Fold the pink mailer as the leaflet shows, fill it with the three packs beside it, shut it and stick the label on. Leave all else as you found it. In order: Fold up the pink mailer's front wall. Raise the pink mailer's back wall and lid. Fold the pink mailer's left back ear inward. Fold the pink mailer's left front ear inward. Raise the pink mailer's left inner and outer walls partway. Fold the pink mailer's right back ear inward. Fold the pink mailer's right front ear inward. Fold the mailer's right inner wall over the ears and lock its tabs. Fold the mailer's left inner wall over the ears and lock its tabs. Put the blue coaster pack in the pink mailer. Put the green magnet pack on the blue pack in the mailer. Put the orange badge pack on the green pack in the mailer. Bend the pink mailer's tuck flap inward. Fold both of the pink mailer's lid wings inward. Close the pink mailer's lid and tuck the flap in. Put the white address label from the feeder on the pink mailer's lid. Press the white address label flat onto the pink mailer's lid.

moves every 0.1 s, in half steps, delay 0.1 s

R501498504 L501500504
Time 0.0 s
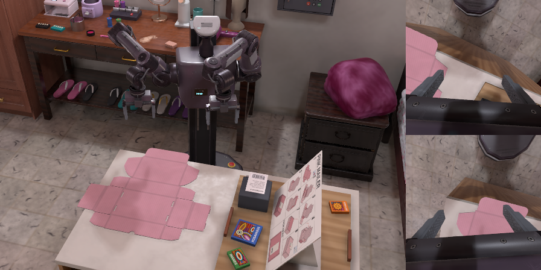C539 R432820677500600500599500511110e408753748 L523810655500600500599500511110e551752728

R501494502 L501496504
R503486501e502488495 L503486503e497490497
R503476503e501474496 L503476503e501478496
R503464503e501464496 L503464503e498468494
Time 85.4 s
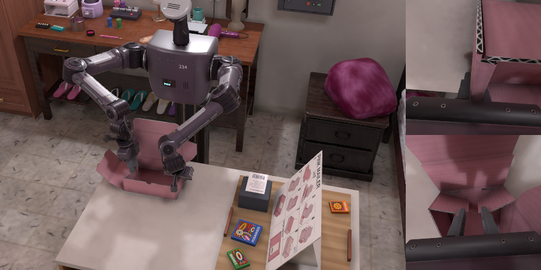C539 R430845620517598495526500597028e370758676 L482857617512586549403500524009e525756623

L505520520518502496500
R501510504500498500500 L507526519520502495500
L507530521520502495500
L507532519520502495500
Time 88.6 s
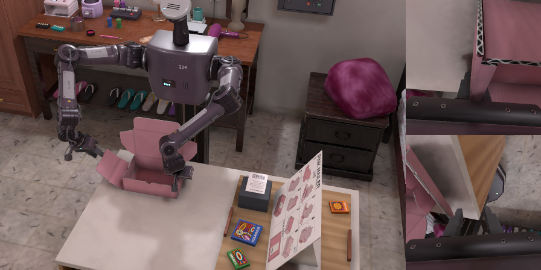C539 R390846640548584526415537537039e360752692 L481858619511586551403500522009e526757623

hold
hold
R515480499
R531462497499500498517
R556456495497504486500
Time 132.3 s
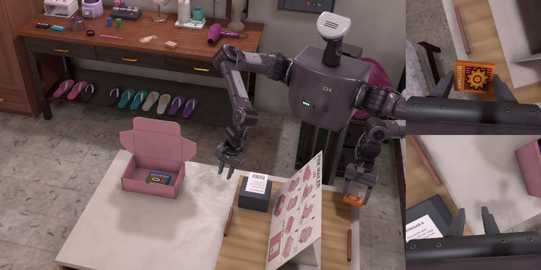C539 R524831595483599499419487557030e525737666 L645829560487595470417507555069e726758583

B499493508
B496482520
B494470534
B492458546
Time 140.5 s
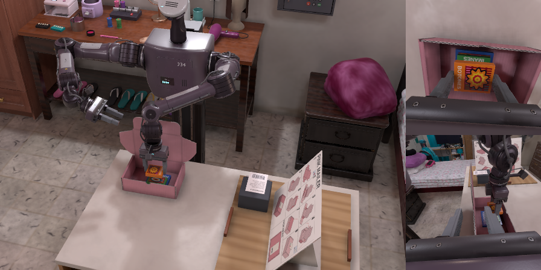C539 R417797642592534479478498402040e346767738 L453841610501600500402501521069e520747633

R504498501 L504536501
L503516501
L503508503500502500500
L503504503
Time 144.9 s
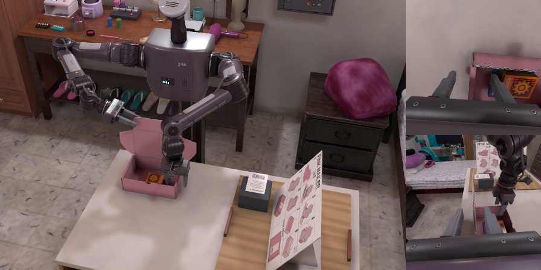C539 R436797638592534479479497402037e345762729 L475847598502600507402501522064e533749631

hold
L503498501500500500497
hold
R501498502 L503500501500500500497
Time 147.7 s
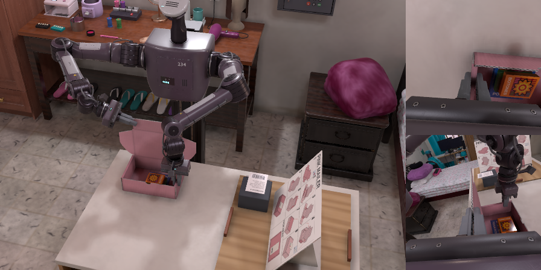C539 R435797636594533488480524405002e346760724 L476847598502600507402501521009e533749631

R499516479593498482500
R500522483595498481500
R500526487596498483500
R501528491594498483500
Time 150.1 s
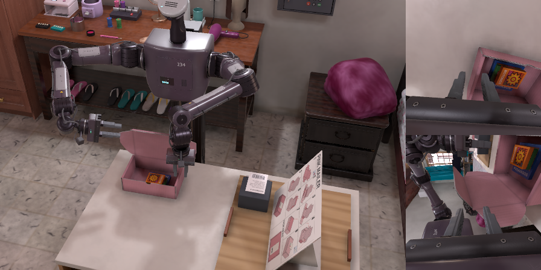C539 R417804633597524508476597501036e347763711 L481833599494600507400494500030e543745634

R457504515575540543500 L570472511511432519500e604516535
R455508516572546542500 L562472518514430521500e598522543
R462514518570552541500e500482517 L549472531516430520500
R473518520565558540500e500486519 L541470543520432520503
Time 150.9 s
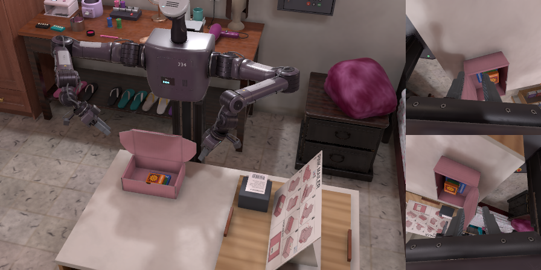C539 R404813641565576491489522597033e346757723 L503821614456590506456485411033e587756657

R507528519531554521500 L507482555524456515500
R503510508512522509500 L504492522
L499498503
L497500499502500499500
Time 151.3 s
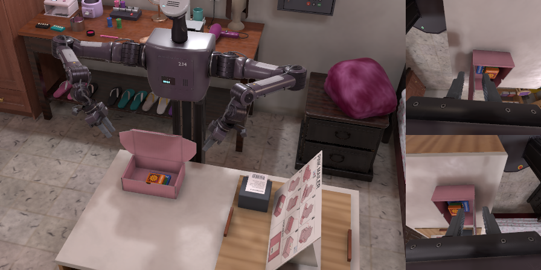C539 R405817644551585487519504598033e346758724 L504817624447585506481495402033e597762670

hold
hold
hold
hold
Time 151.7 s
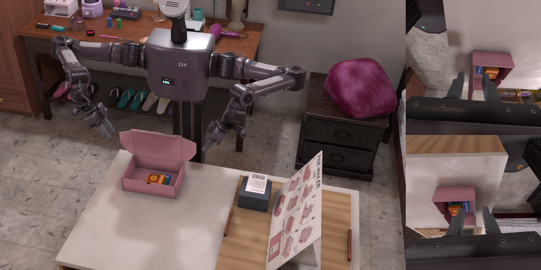C539 R405818643551585487519504598033e346758724 L504818624447585506482496402033e597762669

R501498502
L499500503
L499500503
hold
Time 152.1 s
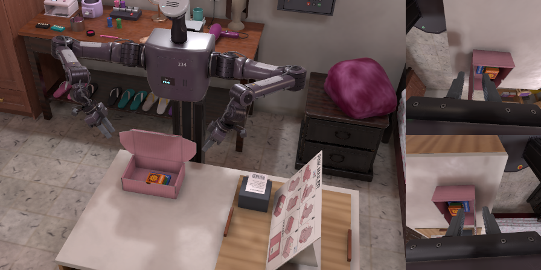C539 R405817643551585487519504598033e346758724 L504818624447585506481496402033e596762669

hold
R519514500500500494497 L485514505502498506497
R538530495500500489495 L467528508503496509495
R544536493500500487500e502500482 L460534508504496511500
R540532494500502487500 L464530506504496511500
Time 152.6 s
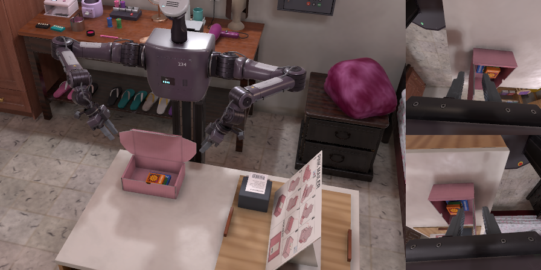C539 R409821643554583487519503598033e346759723 L500821624444583507483497402033e596763669

R525518498 L479518506
hold
hold
R499498503500500500472 L501498504500498500472
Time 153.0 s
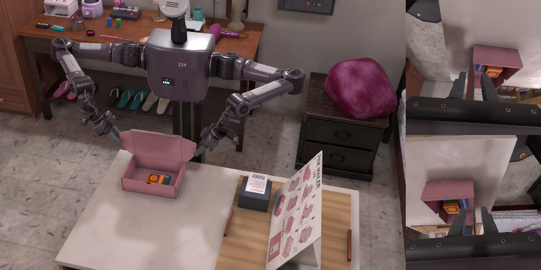C539 R415826641559580487520502598028e346759721 L495826625440580508485498401028e595764667

R501498502 L501498502
hold
hold
hold
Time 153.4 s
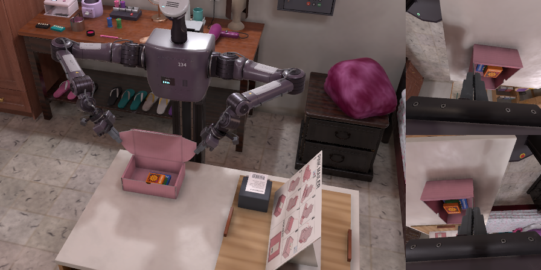C539 R415825642559580487520502598002e346759721 L495825625440580507486498401002e596764667

hold
L501498502498500501500
hold
R500500500
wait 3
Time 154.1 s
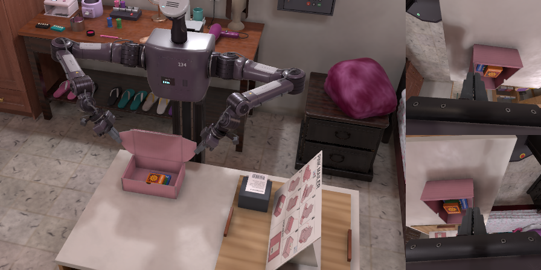C539 R415825641559580487519502598002e346759721 L495825625440580507485498401002e596764667

R500500489492470503500 L493498486492544501500e467478450
R501498478486440507500 L487496469485588499500e426456401
R504496471484432510500 L473494461483602493500e389442380
R508496474485434512500 L465494468480604490500e358428389
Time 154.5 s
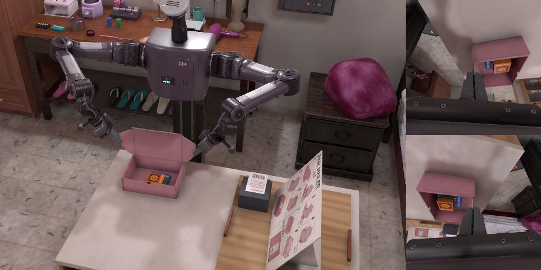C539 R415825638559581499490508599002e348755713 L493825621448581526446492416002e588759657

R513492483484436514500 L457490481479606488500
R517492488482440515500 L453488493476606485500
R518492491485448516500 L449490506477604483500
R517492494486456515500 L449492512480602480500e309428496
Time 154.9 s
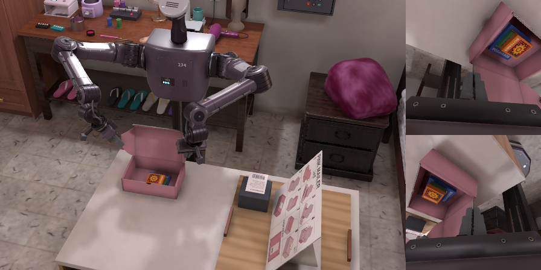C539 R418824634547587516445515582002e357744695 L484823616485590542402492484002e555743638

R513494495490468512500 L451496517484598478500e313428529
R511496496493478509500 L455498522486592478500e325434558
R508496497494484506500 L466502523489576481500e362458560
R508496499498488505500 L479502518493554486500
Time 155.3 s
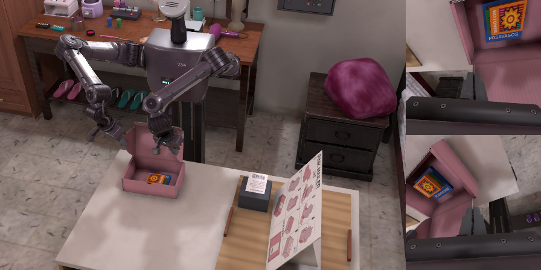C539 R420823633536591520427514566002e365738688 L473822620528592527416510553002e514727643

R515496495501478508500 L498500505497516497500
R523496487502462512500e575464448 L514498491501478508500
R535496485502442518500 L534498482504444518500
R544496486502424523500 L545498482505418526500
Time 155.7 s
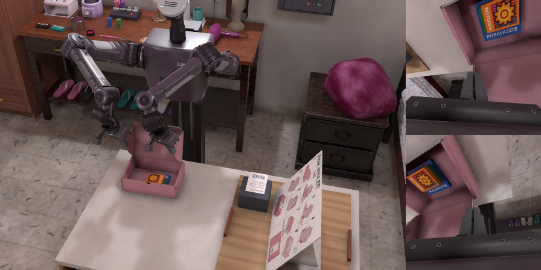C539 R423822631525593528413509548002e374733681 L473822620528592525417511554002e508725647

R548498491503416527500 L552500490506410528500
R549500500503416527500 L550502497505414526500
R539502503501428521500 L537502504505434520500
R525504504503450514500 L521502505504460511500
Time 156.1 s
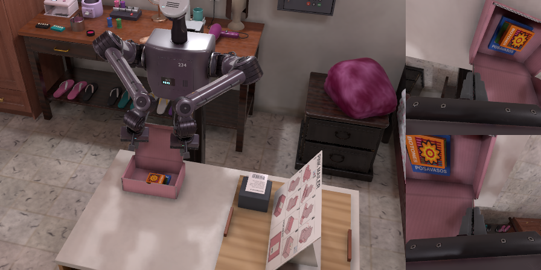C539 R433822629486592536401490487002e408724669 L483822617489593535401491492002e545733639

R499504498507488502500 L502502499510480503500
R475504490511528490500 L491504493516494498500
R456508484517564481500 L489508487522500496500
R445510483520588480500 L492510484528500494500
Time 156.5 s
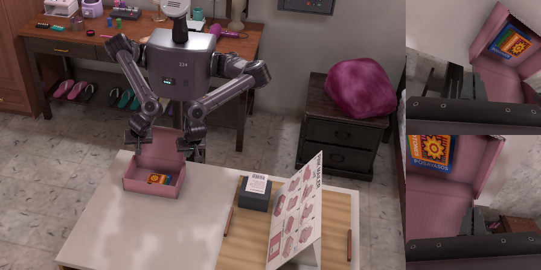C539 R432823627489589544401493489002e418726666 L485823616483589542403491478002e552738639

R446510496520598484500e391550492 L496510489525500493500e415500482
R451508511516598490524e354538525 L496508495518500496524e426498490
R466504517509570495500e379528535 L497502499508500499500
R485500512501530497500
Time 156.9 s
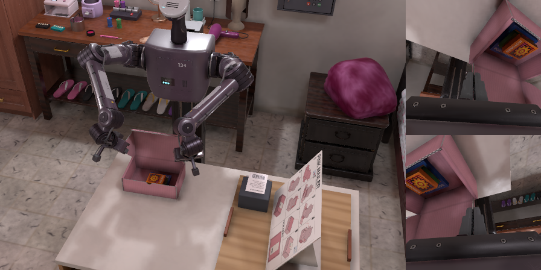C539 R421825626534581547418501558002e393736666 L484825612486581557403499477002e536738635

hold
hold
hold
R501500502500498500522 L501500502500500500522
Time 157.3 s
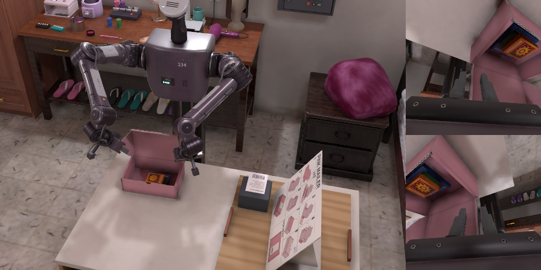C539 R420825627538581545422501563026e385737670 L484825613486581557403499477026e534738635

R504488505490506497500 L494490508491494505500
R513470506472516493500e413502561 L488472513478486516500e605504515
R517460505458522490522e391506592 L487460511467480527522e639508533
R515456499447524483500e388526610 L487456505458476538500e652526550
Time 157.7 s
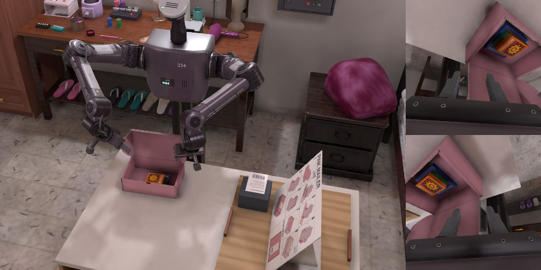C539 R422822627543585531427513568055e375737677 L482822613475585546405488471055e546739637

R510458492439524477530e397548622 L488458496454474548530e649546566
R507458489436522474500e414562626 L491458493452478551500
R504456492435516472524e436570623 L494456496453486553524
R502456499439506471500e454572614 L498456501457494553500
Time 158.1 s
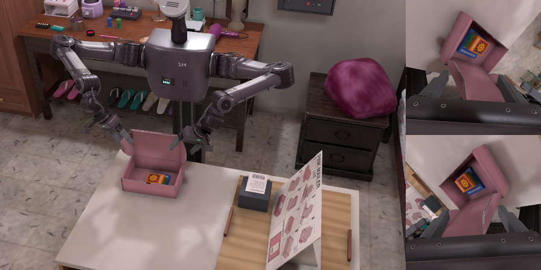C539 R424812625559579482445556562098e352747704 L479812613439579509423444469099e579747651

R501458508441496470500e473570603 L501458508461504550500
R505466515443480478500 L502466516458520543500
R512478521444464492500 L500480523451536530500
R517502524442452516500 L496502529442548510500
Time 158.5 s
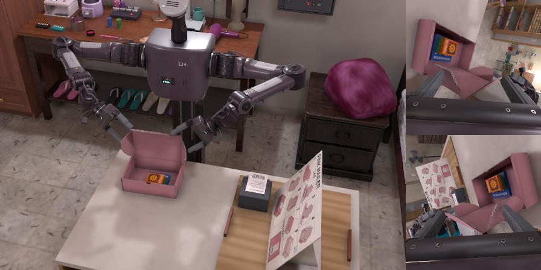C539 R425804627574552458454585525108e345761727 L479804615415553495447415498108e596760669

R521522524441454536496 L490522531433546492496
R526530518445478541500 L484530527432524488500
R529528511452498532494 L478528523442502491494
R536520504472504516500 L471520521467496497500
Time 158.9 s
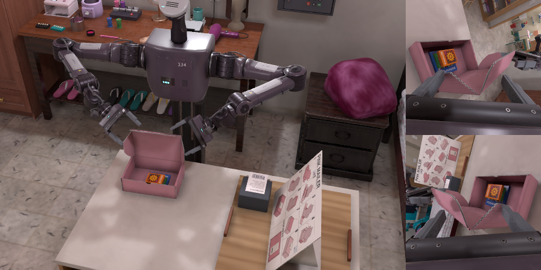C539 R430809631572553454433571477102e345764731 L476809620416553490450430550108e597763671

R535514498 L467514514
R521508494 L477508502
hold
R503498501500500500500 L501498504500500500500
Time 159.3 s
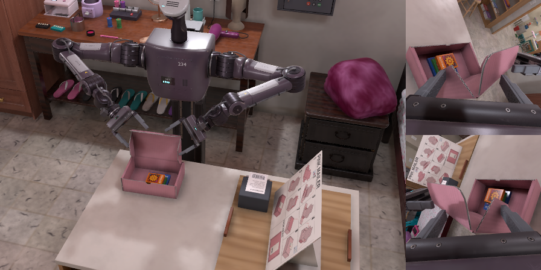C539 R435812630568552449429565473102e345763728 L471811622416552484449435556102e596763668

hold
hold
hold
hold
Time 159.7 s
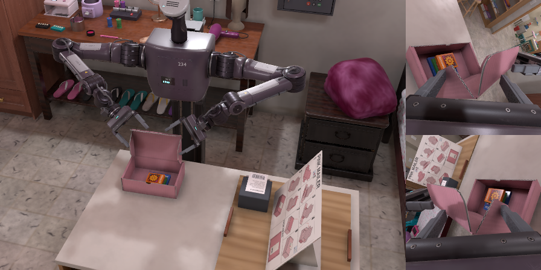C539 R436811631568552449429565473102e345763728 L471811623416552484448435556102e596763669

hold
hold
L498500501
hold
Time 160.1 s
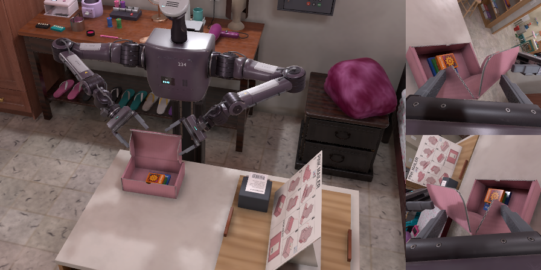C539 R436811630568553449429565473102e345763728 L471811623416553484448435556102e596763668

hold
R501500502
R502508499502496499500 L495506504502496499500
R504514492506494498500 L490514501506494498500
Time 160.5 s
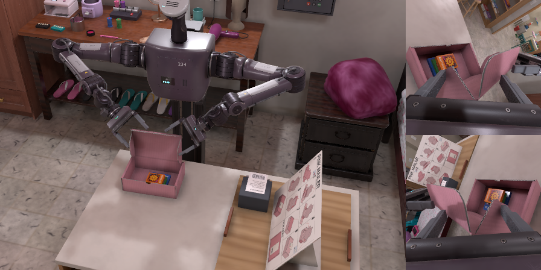C539 R436812630568553449429565473102e345763728 L471811622417553484448435555102e596762668

R501514478518496496500 L489516487518498496500e475480464
R496514470532500495500 L492514471532500495500
R493516462540500492500 L493514462540500492500
R494522460543500491500 L492520460543500491500
